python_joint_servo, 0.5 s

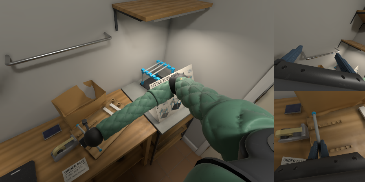R joints 63 24 -106 119 18 -73 83, 561 115 79, 52 27 -81, 47 -88 0, 11. L joints 58 91 -43 143 35 -32 -110, 620 333 680, 91 -40 -7, -39 -92 6, 110. Torso joints 850. Base. Head -22 45. Camera 137 -24 812, 65 -27 -71, -37 -93 1
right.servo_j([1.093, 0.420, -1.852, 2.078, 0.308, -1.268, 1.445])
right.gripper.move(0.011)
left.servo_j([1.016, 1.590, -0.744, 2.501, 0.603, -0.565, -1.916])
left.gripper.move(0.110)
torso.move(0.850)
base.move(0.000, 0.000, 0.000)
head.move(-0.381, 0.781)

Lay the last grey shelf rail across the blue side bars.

right.servo_j([1.112, 0.577, -1.759, 2.160, 0.352, -1.423, 1.600])
right.gripper.move(0.000)
left.servo_j([1.014, 1.593, -0.746, 2.500, 0.598, -0.560, -1.912])
base.move(0.000, 0.000, 0.001)
head.move(-0.379, 0.780)
